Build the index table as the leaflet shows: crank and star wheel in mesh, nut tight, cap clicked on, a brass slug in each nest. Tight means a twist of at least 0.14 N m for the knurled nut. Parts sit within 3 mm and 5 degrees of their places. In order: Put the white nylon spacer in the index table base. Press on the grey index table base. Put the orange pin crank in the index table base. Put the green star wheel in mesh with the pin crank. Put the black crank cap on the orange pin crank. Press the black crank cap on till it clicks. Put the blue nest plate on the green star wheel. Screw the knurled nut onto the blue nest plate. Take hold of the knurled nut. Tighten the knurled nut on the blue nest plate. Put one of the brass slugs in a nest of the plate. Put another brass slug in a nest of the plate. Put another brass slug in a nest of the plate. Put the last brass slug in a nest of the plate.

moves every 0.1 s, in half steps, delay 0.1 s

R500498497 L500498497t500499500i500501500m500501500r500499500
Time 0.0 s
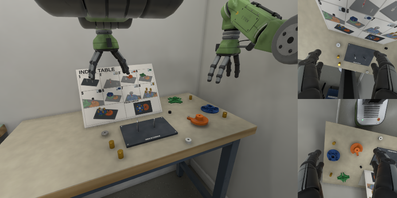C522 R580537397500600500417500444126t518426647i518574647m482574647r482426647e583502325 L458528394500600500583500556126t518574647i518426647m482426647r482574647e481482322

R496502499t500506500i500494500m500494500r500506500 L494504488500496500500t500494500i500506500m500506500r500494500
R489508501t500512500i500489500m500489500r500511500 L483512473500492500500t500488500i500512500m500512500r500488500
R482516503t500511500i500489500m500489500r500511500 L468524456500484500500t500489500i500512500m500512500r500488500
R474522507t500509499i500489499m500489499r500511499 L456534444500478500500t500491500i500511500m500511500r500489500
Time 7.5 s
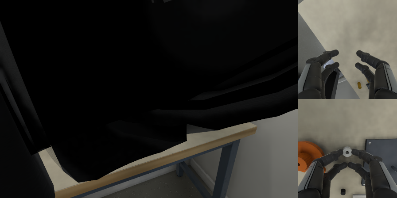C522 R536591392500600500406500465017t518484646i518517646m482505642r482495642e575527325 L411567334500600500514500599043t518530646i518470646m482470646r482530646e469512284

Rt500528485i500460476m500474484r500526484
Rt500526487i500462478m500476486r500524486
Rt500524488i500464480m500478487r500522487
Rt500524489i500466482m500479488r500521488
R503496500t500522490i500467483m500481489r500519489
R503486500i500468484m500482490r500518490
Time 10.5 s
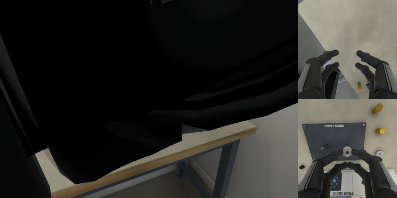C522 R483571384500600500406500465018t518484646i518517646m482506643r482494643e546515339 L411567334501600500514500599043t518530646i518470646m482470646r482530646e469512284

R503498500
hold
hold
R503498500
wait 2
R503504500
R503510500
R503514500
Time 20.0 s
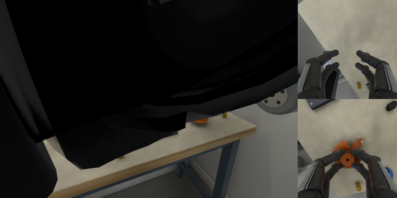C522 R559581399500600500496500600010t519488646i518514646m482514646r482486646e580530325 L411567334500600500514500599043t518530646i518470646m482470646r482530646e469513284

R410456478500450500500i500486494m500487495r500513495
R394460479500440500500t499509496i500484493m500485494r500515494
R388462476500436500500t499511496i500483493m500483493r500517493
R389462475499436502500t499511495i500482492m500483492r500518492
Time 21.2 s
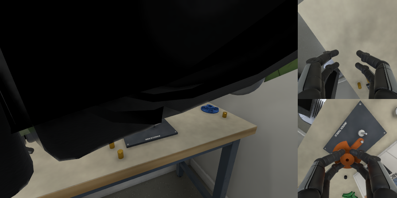C522 R504568388501600500410501544009t519488646i518513646m482513645r482486646e559520335 L411567334501600500514500599043t518530646i518470646m482470646r482530646e469512284

hold
hold
hold
hold
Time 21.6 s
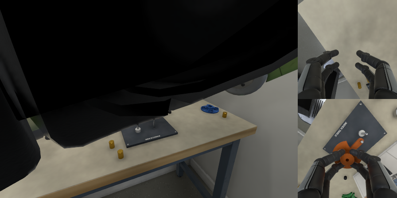C522 R504568388500600500410500544009t519488646i518513646m482513645r482486646e559520335 L411567334500600500514500599043t518530646i518470646m482470646r482530646e469512284

R501498498
hold
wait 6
R500506500
R500512500501498498500
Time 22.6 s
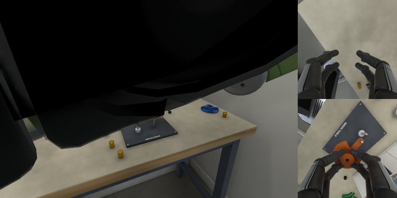C522 R504568388500600500410500544009t519488646i518513646m482513645r482486646e559520335 L411567334501600500514500599043t518530646i518470646m482470646r482530646e469512284

R501514498
R501512498500498500500
R503514500i501482492m501484493r501518492
R504516498
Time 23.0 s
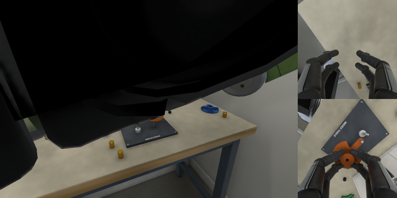C522 R504571388501600500410501543009t519488646i518513646m482513645r482486646e559521335 L411567334501600500514500599043t518530646i518470646m482470646r482530646e469512284

R503522500i501483492m501484493r501518492
R501530498i501483492m501484493r501518492
R503534500i501483492m501484493r501518492
R503534500i501483492m501484493r501518492
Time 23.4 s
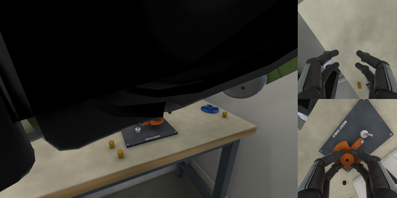C522 R504577388501600500409501542009t519488646i518513646m482513645r482486646e559522335 L411567334501600500514500599043t518530646i518470646m482470646r482530646e469512284

R503528500i501483492m501484493r501518492
R501518498i501483492m501484493r501518492
R501508498i501483492m501484493r501518492
Ri501483492m501484493r501518492
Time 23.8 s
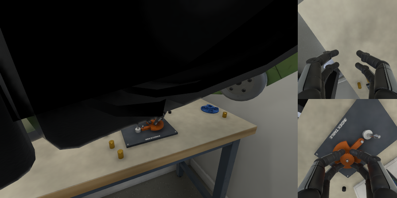C522 R504583388501600500409501542009t519488646i518513645m482513645r482486646e559523334 L411567334501600500514500599043t518530646i518470646m482470646r482530646e469512284

Ri501483493m501484493r501518492
Ri502483493m502484493r502518492
Rt499508497i501487495m501488495r501514495
Rt500503499i500496499m500496499r500505499
Rt500499500i500501500m500501500r500499500
Rt500499500i500501500m500501500
R503502500t500498500i500501500m500502500r500499500
Rt500498500i500502500m500502500r500498500
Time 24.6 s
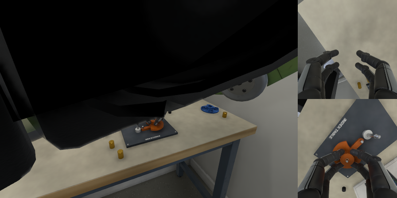C522 R504583388500600500409500542013t519486646i518515646m482515646r482484646e559523334 L411567334501600500514500599043t518530646i518470646m482470646r482530646e469512284

Rt499493500i500506500m500506500r500494500
Rt499486500i500514500m500514500r500487500
Rt499483500i500517500m500517500r500484500
Rt500491500i500510500m500510500r500491500
Rt500498500i500503500m500503500r500497500
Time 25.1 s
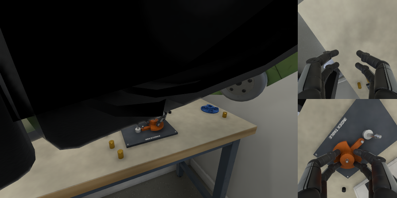C522 R504584388501600500409501542037t519473646i518526646m482526646r482474646e559524334 L411567334501600500514500599043t518530646i518470646m482470646r482530646e469512284

Ri500499501m500499501
Rm500498501
Rr500501500
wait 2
R501496498
R501484498
R504468501
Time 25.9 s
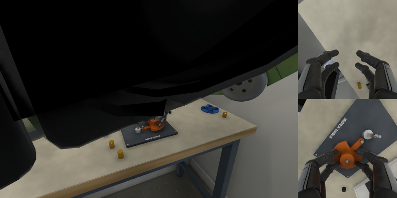C522 R504583388501600500409500542043t519471646i518529647m482529647r482471646e559524334 L411567334501600500514500599043t518530646i518470646m482470646r482530646e469512284

R523448513500492500500
R544438528500480500500
R571454549500468500500
R591478566500458500500
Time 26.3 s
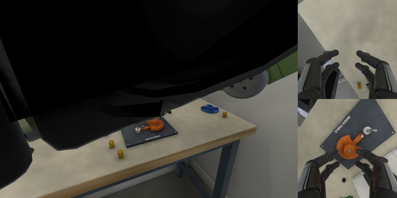C522 R508573391500600501407500536043t519471646i518529647m482529647r482471646e561522335 L411567334501600500514500599043t518530646i518470646m482470646r482530646e469512284

R600490573498454499500
R602492574500454497500
R602492574501452498500
R602492572501452498500
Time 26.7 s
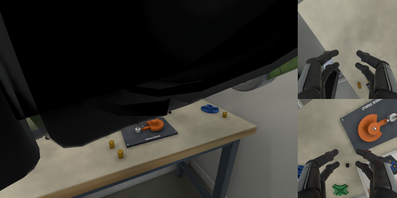C522 R528570406500600500400500504043t519471646i518529647m482529647r482471646e567519340 L411567334501600500514500599043t518530646i518470646m482470646r482530646e469512284

R600492570501454498500
R599492572501454498500
R600492573501454498500
R599492572501454498500
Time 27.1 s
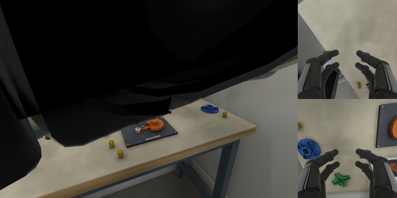C522 R550568422499600500405499468043t519471646i518529647m482529647r482471646e572515349 L411567334501600500514500599043t518530646i518470646m482470646r482530646e469512284

R589492564503458500500
R577492554503464500500
R558494539501472498500
R540494527501482498500
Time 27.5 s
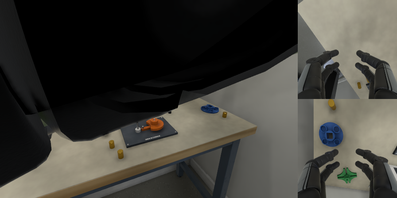C522 R569567437499600500420499441043t519471646i518529647m482529647r482471646e578510360 L412567334500600500514500599043t518530646i518470646m482470646r482530646e469512284

R520496511501492498500
R506496502
hold
hold
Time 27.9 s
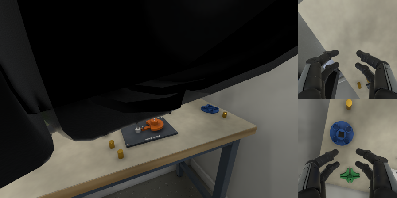C522 R575567441500600500425500434043t519471646i518529647m482529647r482471646e580507364 L412567334500600500514500599043t518530646i518470646m482470646r482530646e469512284

hold
hold
B503500500
B513500500
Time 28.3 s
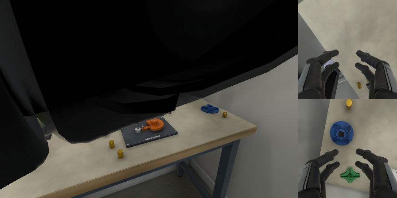C522 R574567441500600500425500434043t519471646i518529647m482529647r482471646e580507364 L412567334500600500514500599043t518530646i518470646m482470646r482530646e469512284

B525500500
B534500500
B538500500
B537500500
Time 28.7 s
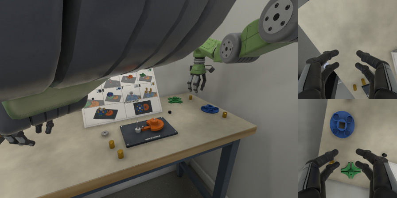C522 R568566450500600500425500434043t519471646i518529647m482529647r482471646e575507372 L405566343500600500514500599043t518530646i518470646m482470646r482530646e464512292

B529500500
B517499500
hold
hold
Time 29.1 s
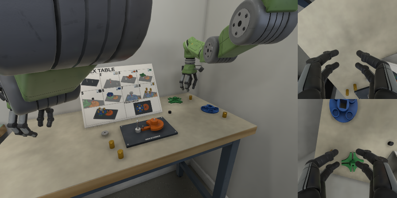C522 R561568460501600499425500434043t519471646i518529647m482529647r482471646e568508381 L398568354501600499514501599043t518530646i518470646m482470646r482530646e457512302

R505494491
hold
hold
L495506506500500500500
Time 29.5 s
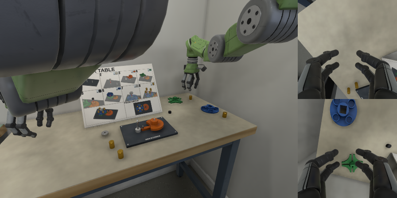C522 R563566458500600500425500434043t519471646i518529647m482529647r482471646e568507381 L400566352500600500514500599043t518530646i518470646m482470646r482530646e458512302

L499500502
hold
hold
hold
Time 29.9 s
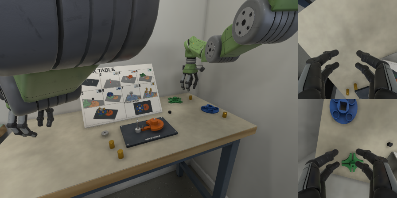C522 R562567459500600500425500434043t519471646i518529647m482529647r482471646e568507382 L399567353500600500514500599043t518530646i518470646m482470646r482530646e457512302

R489502507503500503500
R472512519505500504500
R454524532509500508500 L499500502
R436530544516500513500
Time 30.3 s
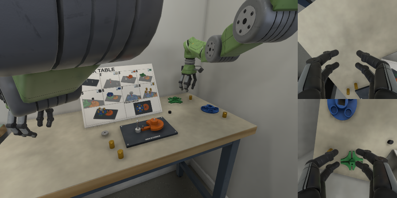C522 R559569462498600502425500434043t519471646i518529647m482529647r482471646e567507383 L400567352500600500514500599043t518530646i518470646m482470646r482530646e457512302

R430532549517500514500
R432530546517500514500
R447524534514500511500
R467514522511500509500
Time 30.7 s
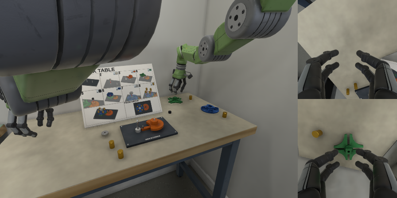C522 R544576472489599512425500434043t519471646i518529647m482529647r482471646e563507388 L399567353500600500514500599043t518530646i518470646m482470646r482530646e458512302

R485504509
hold
hold
hold
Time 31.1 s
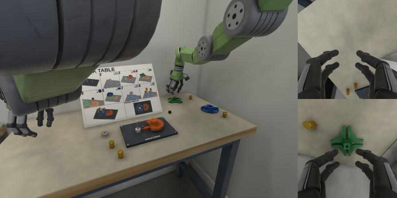C522 R541578475486598515425500434043t519471646i518529647m482529647r482471646e562507389 L399567353500600500514500599043t518530646i518470646m482470646r482530646e458512302

hold
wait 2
R500518500t500505501i500494500m500494500r500505501
R499536502t500510501i500488500m500489500r500511501
R497540500t500512500i500487500m500488500r500512500
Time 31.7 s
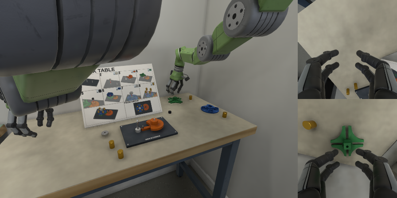C522 R541579475486598516425500434041t519472646i518528647m482528647r482471646e562507389 L399567353500600500514500599043t518530646i518470646m482470646r482530646e458512302

R498534499t500506499i500495499m500495499r500506499
R501520498t500511496i500485495m500485495r500515495
R503506497t500522490i500470484m500470485r500530485
Rt500527487i500463479m500465480r500536480
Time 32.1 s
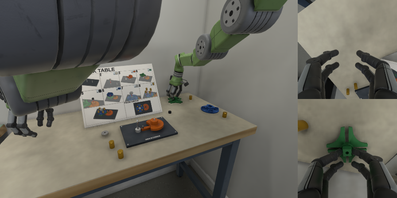C522 R540587475486598515425500434020t519482646i518518646m482516646r482483646e561506392 L399567353500600500514500599043t518530646i518470646m482470646r482530646e458512302

R501500496t500526487m500474485r500526485
Rt500527486i500463478m500475485r500525485
Ri500462477m500474484r500525484
Rt500528485i500461477m500474483r500527483
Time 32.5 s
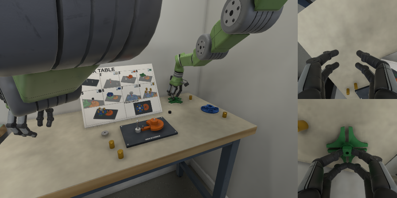C522 R540587475486598516425500434015t519484646i518516645m482504641r482495642e561506391 L400567353500600500514500599043t518530646i518470646m482470646r482530646e458512302

Ri500460476m500473482r500528482
Rt500529484i500459475m500472481r500529481
Rt500530483i500458474m500471480r500529480
R500496497
R501484496
R503468493500494500500
R518456471500476500500i500459474m500472481r500528481
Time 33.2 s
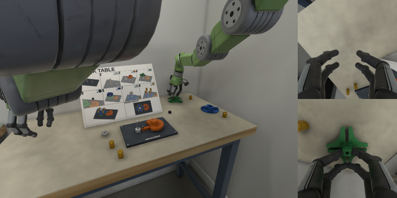C522 R540585475486598515425500433015t519484646i518516646m482504641r482495642e561506391 L399567353500600500514500599043t518530646i518470646m482470646r482530646e458512302

R534454445500454500500t500529484
R542458423500436500500i500460475m500473482
R539460411500428500500
R511468401500432500500
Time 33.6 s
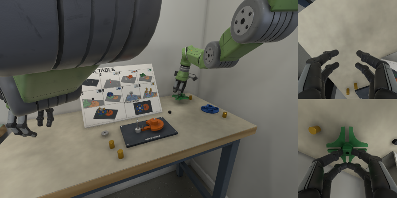C522 R547576462481598510455501411015t519484646i518516646m482504641r482495642e566512381 L400567353500600500514500599043t518530646i518470646m482470646r482530646e458512302

R476474396498444499500
R445480399496458499500
R427484405497470500500
R418488411497478500500
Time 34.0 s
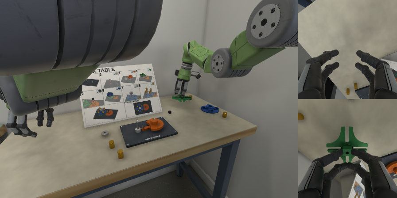C522 R541571441479598503490501400015t519484646i518516646m482504641r482495642e567518365 L400567353500600500514500599043t518530646i518470646m482470646r482530646e457512302

R416490409497480500500
R415490411497480500500
R415490411499482502500
R415488411499482502500
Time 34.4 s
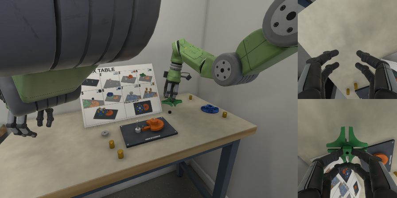C522 R523568422480598500505501400015t519484646i518516646m482504641r482495642e563520352 L399567353500600500514500599043t518530646i518470646m482470646r482530646e457512302

R415490411499480502500
R415490411499480502500
R417490412497482500500
R417488412497482500500
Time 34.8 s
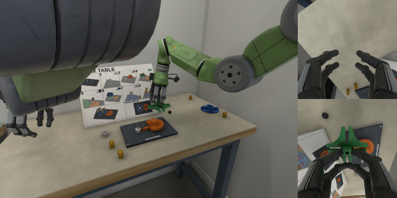C522 R504566402480598497519501402015t519484646i518516646m482504641r482495642e562522344 L399567352500600500514500599043t518530646i518470646m482470646r482530646e457512302

R417490412499482502500
R423494417499482502500
R431498426499484502500
R450504447499490502500
